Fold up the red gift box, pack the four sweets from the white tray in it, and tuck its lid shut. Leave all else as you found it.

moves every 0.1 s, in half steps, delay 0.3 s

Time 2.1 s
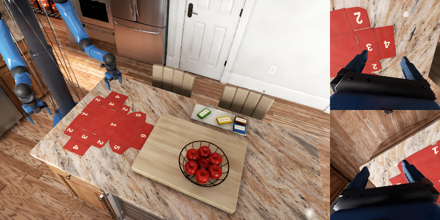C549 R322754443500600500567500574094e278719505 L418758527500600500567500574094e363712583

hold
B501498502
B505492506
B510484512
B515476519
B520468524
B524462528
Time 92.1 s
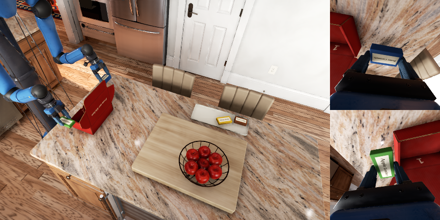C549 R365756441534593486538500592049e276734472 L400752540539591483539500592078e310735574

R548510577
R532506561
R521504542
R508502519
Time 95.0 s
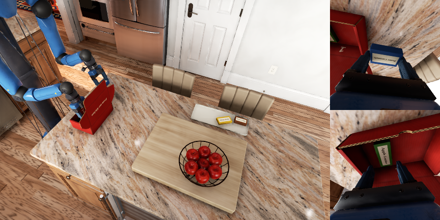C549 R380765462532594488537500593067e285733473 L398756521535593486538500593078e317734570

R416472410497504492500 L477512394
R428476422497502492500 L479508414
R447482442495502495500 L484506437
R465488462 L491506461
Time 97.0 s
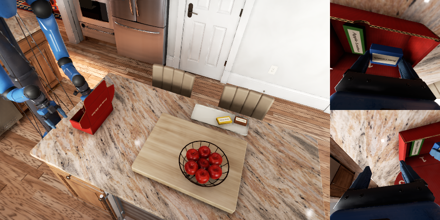C549 R355752434539591484540500592081e268735476 L392778484531594488536500593078e327732555

L498518500
hold
hold
L500494500
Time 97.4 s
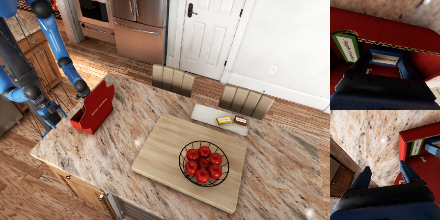C549 R355752434539591484540500592081e268735476 L393784484531594488536500593081e327732555

L500478500
L500458500
L494432503
L489412509
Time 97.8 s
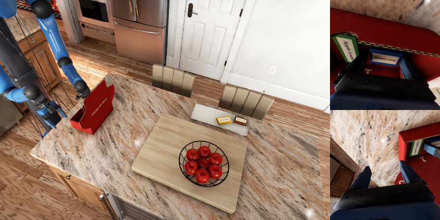C549 R355752434539591484540500592081e268735476 L392782484531594488536500593089e327732555

L493414539500500498500
L501428572500502496497
L513452605500502496500
L522470628497502494500
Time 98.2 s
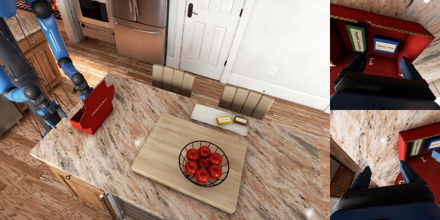C549 R355752434539591484540500592081e268735476 L391765488531594488536500593089e326732557

L525478636497502492500
L527478634499500492497
L523480622499500494500
L519484604499502494497
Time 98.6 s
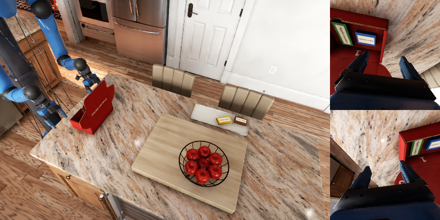C549 R355752434539591484540500592081e268735476 L396756517535592484539501592083e318734569

L513488577
L511492553502500498500
L506496530
hold
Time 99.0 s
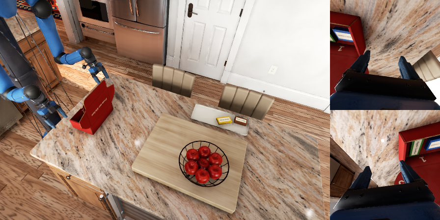C549 R355752434539591484540500592081e268735476 L399753536538591483540501592080e311735574

hold
hold
hold
B499502499
B498505497
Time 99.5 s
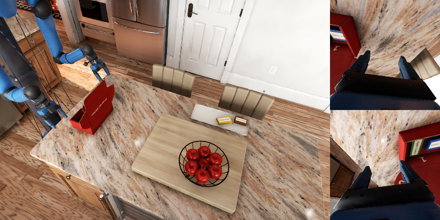C549 R355752434539591484540500592081e268735476 L400752540539591483540500592080e310735574

B497508495
B496510494
B495512493
B494514492
B493516491
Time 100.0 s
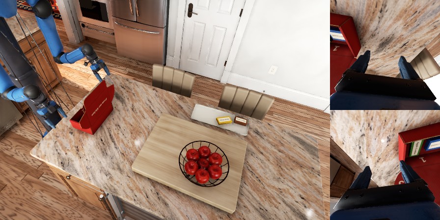C549 R354752436539591483541500591081e267735479 L400752541539591483540500591080e311735577

B493518489
B492520488
B491523486
B490525485
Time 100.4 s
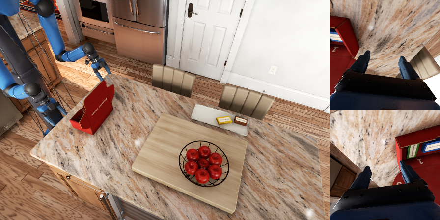C549 R351752441538591482543500590081e266735487 L400752545538591482543500590080e312735584

B489527484
B488529483
B488531482
B487533481
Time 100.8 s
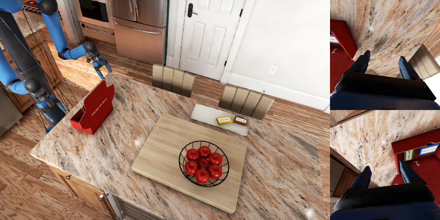C549 R347752450537591480548500588081e264735499 L401752551537591480547500588080e315735594

B486535479
B486536478
B485538478
B485539477
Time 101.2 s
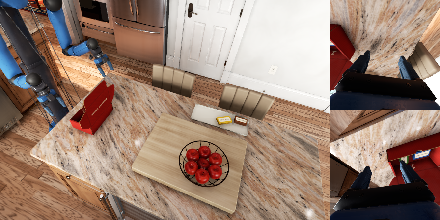C549 R343752460536591478552500585081e263735516 L402752558536591478552500586080e319735607

B484541476
B484542475
B483544474
B482545473
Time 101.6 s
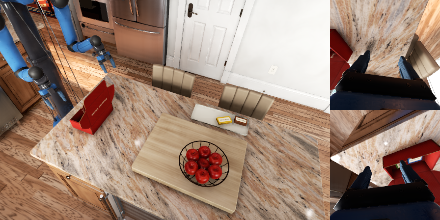C549 R338752476534591475559500581081e263735535 L405752569534591475559500581080e325735622

B482546473
B482547473
B482547472
B481548471
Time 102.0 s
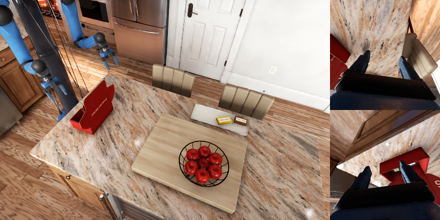C549 R335752490532591473564500576081e264735557 L408752578532591473564500577080e334735639

B481549471
B481550471
B481549471
B481550470
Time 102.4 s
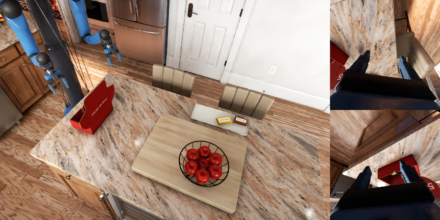C549 R332752507530591470571500570081e268735581 L413752589530591470571500571080e344735657

B481550470
B480550470
B480550471
B481550471
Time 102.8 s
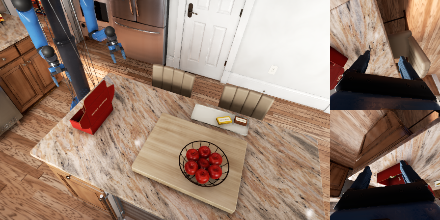C549 R331752526527591468577500564081e274735605 L419752600527591468577500564080e357735673

B481550471
B481549471
B481549471
B481548471
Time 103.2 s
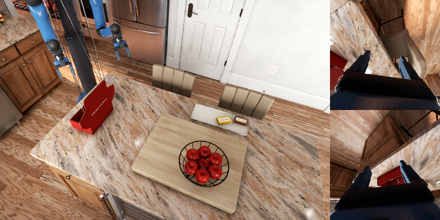C549 R332752547524591465583500555081e282735629 L427752611524591465583500556080e371735689

B482548472
B482547472
B482546473
B483544474
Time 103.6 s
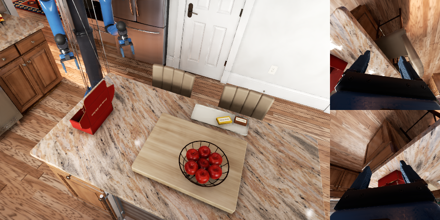C549 R334752563521591463587500549081e291735651 L434752619521591463587500549080e386735703

B483543475
L500500498 B483542475
B484541476
B485539477
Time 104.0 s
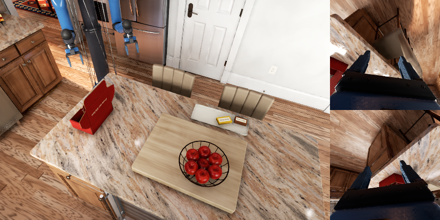C549 R338752580518591462591500541081e302735671 L442752628518591462591500542080e400735715

B485537478
B486536478
B487535479
B487533481
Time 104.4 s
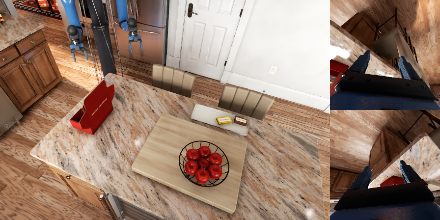C549 R343752596514591460594500534081e313735687 L450752635514591460594500534080e414735724

B487530482
B488528483
B490527484
B491525485
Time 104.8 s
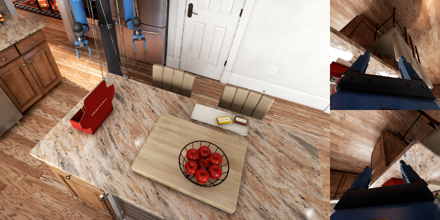C549 R347752607512591460596500528081e323735700 L457752640512591460596500528080e426735731

B491523487
B491520488
B492518489
B494516490
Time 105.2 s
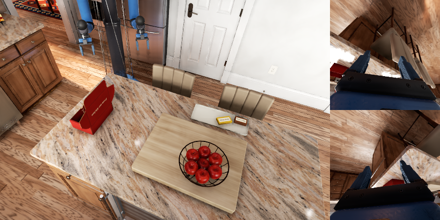C549 R350752615510591459597500524081e332735710 L462752643510591459597500524080e436735735

B495514492
B495511494
B496509495
B497506496
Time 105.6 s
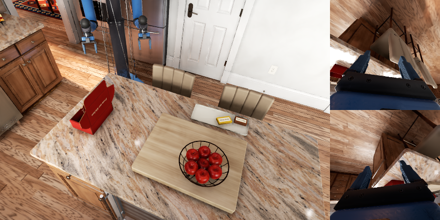C549 R353752621509591459598500521081e337735716 L465752645509591459598500521080e442735738

B499504497
hold
B500502500
B501504499
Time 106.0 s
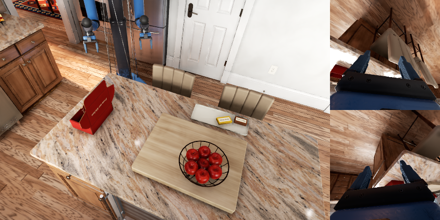C549 R355752623508591459598500519081e339735718 L467752646508591459598500519080e445735739

B502508498
B503512497
B504515497
B505518496
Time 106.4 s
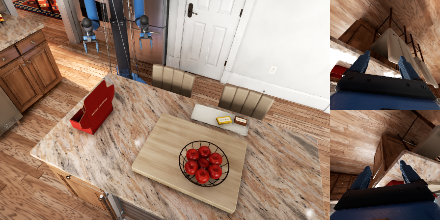C549 R355752623508591459598499519081e341735718 L468752645508591459598500519080e447735739

B506521495
B506525494
B507528493
B508531492
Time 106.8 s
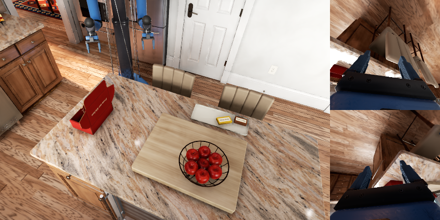C549 R361752623508591459598500518081e349735718 L474752644508591459598500518080e455735738

B510534491
B511537491
B511540491
B511543490
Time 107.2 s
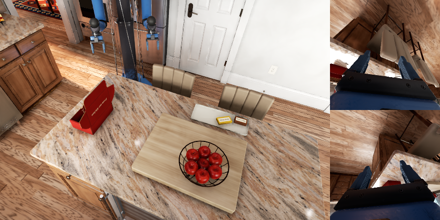C549 R372752623507591458599500516081e362735718 L485752641507591458599500516080e469735735

B512546489
B514548488
B514550487
B515553487
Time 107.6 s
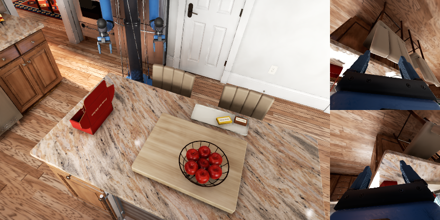C549 R387752622506591458599500513081e381735718 L501752637506591458599500513080e488735731

B515555487
B516557486
B517560485
B517561485
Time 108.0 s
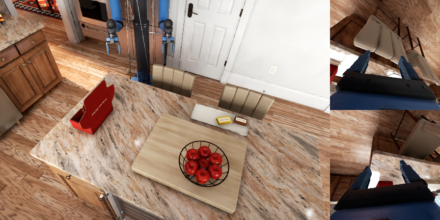C549 R409752620504591458600500508081e404735716 L523752630504591458600500508080e511735725

B517563485
B518564485
B519566484
B519567483
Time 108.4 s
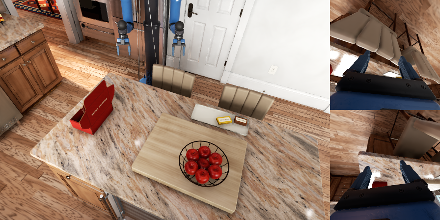C549 R431752617502591458600500503081e431735713 L546752621502591458600500504080e539735717

B519568483
B520569483
B520570483
B520571483
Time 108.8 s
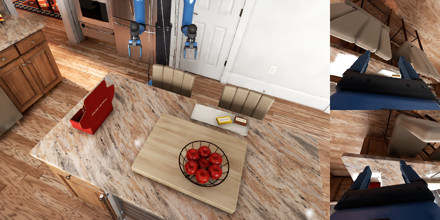C549 R452752613500591458600500499081e461735708 L567752612500591458600500499080e568735707

B520571483
B520571483
B520572482
B520572482
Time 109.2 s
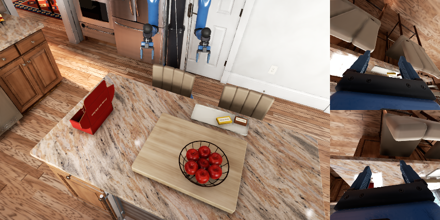C549 R478752606498591458600500494081e491735701 L593752600498591458600500494080e598735694

B520572483
B520571483
B520570483
B520570483
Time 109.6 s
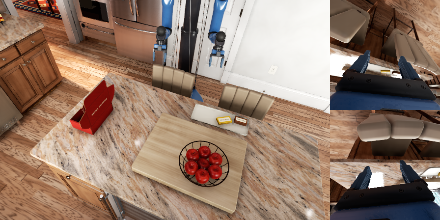C549 R503752599495591458599500488081e522735693 L617752586495591458599500488080e629735680

B519569483
B519569483
B519567484
B519566484
